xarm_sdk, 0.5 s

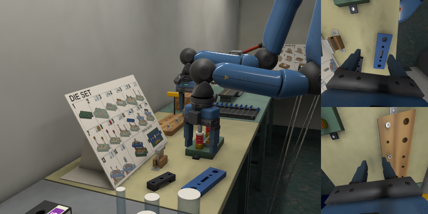R 486 -207 102, 0 0 -100, 96 -29 0, 42. L 429 254 103, 0 -1 -100, -83 56 0, 78. Base. Camera 440 1158 450, 12 -96 -25, -99 -12 0
right.set_servo_cartesian([485.9, -207.0, 102.0, 180.0, 0.1, 73.3])
right.set_gripper_position(383)
left.set_servo_cartesian([428.6, 254.1, 103.2, -179.8, -0.4, -124.2])
left.set_gripper_position(706)
base.move(0.0, 0.0, 0.0)

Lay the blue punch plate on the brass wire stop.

right.set_servo_cartesian([486.3, -207.0, 101.8, 179.9, 0.0, 73.4])
left.set_servo_cartesian([414.2, 298.7, 44.9, -179.8, 0.2, -119.7])
base.move(-0.1, -0.1, 0.0)
